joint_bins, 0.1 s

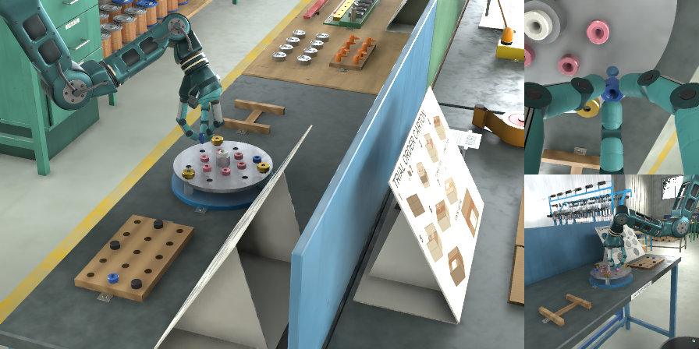R joints -6 15 98 -37 -95 -120, 485 -22 97, 0 0 -100, -45 89 0, 14, tips 0 -15 152, 14 8 151, -13 8 152. Torso joints 794. Base. Camera -131 -1537 940, 39 77 -50, 89 -45 1

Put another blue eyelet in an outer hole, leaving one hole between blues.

128 128 124 128 131 130 0 128 128 128 128 128 128 128 128 128 128 128 128 128
